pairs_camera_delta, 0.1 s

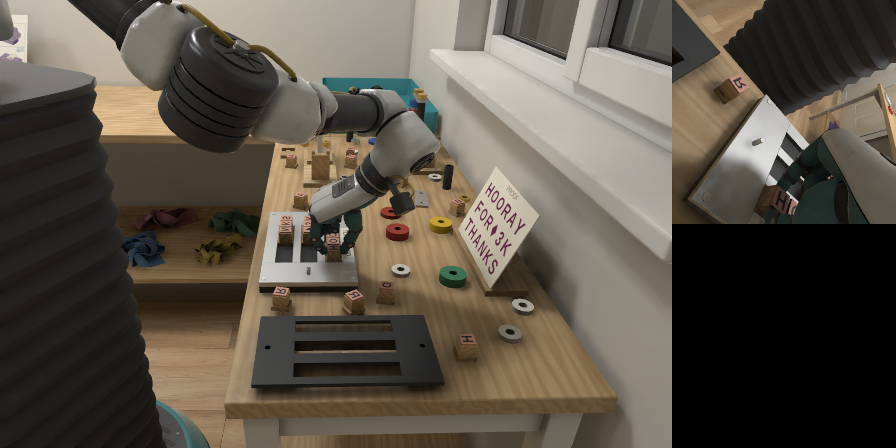R -5 40 850, -3 74 67, -100 0 -5, 8, tips 15 30 124, 15 62 125, 7 45 63, -10 43 56, -22 42 50. Base. Camera 473, 2 -89 -46

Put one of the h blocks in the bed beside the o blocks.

position x=+0 y=+0 z=+1 rotation rx=+0.0 ry=+0.0 rz=+0.1 grip=-8 thumb thumb_x=+1 thumb_y=+7 thumb_z=-2 index index_x=+1 index_y=-7 index_z=-2 middle middle_x=+0 middle_y=+0 middle_z=+0 ring ring_x=+0 ring_y=+0 ring_z=+0 little little_x=+1 little_y=-1 little_z=+1 | base forward=+0 left=+0 turn_left=+0.0
